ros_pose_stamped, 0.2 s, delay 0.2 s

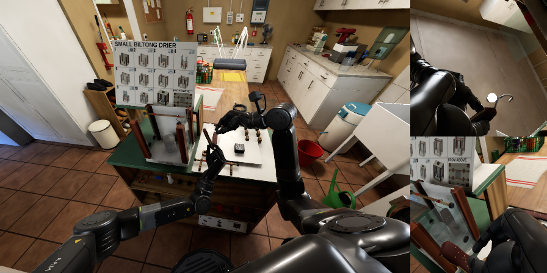R 441 -216 233, 14 75 -65, 98 -20 -3, 0, tips 16 37 122, 16 56 123, 7 45 63, -10 43 56, -22 42 51. L 443 -193 146, 93 -4 36, 18 91 -37, 1, tips 15 -36 124, 16 -60 125, 7 -45 62, -10 -42 56, -22 -41 51. Base. Head -20 42. Camera 71 -31 575, 70 -25 -67, -34 -94 0
right_pose: {position: {x: 0.4414, y: -0.2161, z: 0.2327}, orientation: {x: -0.708, y: -0.571, z: -0.315, w: 0.272}}
right_gripper: {position: 0.0000}
right_thumb: {thumb_x: 0.0158, thumb_y: 0.0372, thumb_z: 0.1225}
right_index: {index_x: 0.0164, index_y: 0.0564, index_z: 0.1229}
right_middle: {middle_x: 0.0065, middle_y: 0.0449, middle_z: 0.0633}
right_ring: {ring_x: -0.0100, ring_y: 0.0431, ring_z: 0.0561}
right_little: {little_x: -0.0218, little_y: 0.0417, little_z: 0.0508}
left_pose: {position: {x: 0.4432, y: -0.1927, z: 0.1463}, orientation: {x: -0.103, y: 0.558, z: -0.186, w: 0.802}}
left_gripper: {position: 0.0011}
left_thumb: {thumb_x: 0.0147, thumb_y: -0.0363, thumb_z: 0.1243}
left_index: {index_x: 0.0164, index_y: -0.0597, index_z: 0.1253}
left_middle: {middle_x: 0.0069, middle_y: -0.0451, middle_z: 0.0623}
left_ring: {ring_x: -0.0103, ring_y: -0.0421, ring_z: 0.0562}
left_little: {little_x: -0.0217, little_y: -0.0414, little_z: 0.0512}
base: {forward: 0.0000, left: 0.0000, turn_left: 0.000}
head: {pan: -0.342, tilt: 0.737}

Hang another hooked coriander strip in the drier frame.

right_pose: {position: {x: 0.4353, y: -0.2503, z: 0.2649}, orientation: {x: -0.715, y: -0.581, z: -0.311, w: 0.232}}
right_gripper: {position: 0.0090}
right_thumb: {thumb_x: 0.0149, thumb_y: 0.0297, thumb_z: 0.1241}
right_index: {index_x: 0.0152, index_y: 0.0646, index_z: 0.1249}
right_middle: {middle_x: 0.0065, middle_y: 0.0431, middle_z: 0.0741}
right_ring: {ring_x: -0.0100, ring_y: 0.0403, ring_z: 0.0659}
right_little: {little_x: -0.0209, little_y: 0.0388, little_z: 0.0596}
left_pose: {position: {x: 0.4193, y: -0.1168, z: 0.1622}, orientation: {x: -0.188, y: 0.581, z: -0.295, w: 0.735}}
left_gripper: {position: 0.0003}
left_thumb: {thumb_x: 0.0177, thumb_y: -0.0463, thumb_z: 0.1203}
left_index: {index_x: 0.0178, index_y: -0.0495, index_z: 0.1217}
left_middle: {middle_x: 0.0068, middle_y: -0.0446, middle_z: 0.0629}
left_ring: {ring_x: -0.0106, ring_y: -0.0424, ring_z: 0.0560}
left_little: {little_x: -0.0213, little_y: -0.0411, little_z: 0.0517}
head: {pan: -0.340, tilt: 0.736}
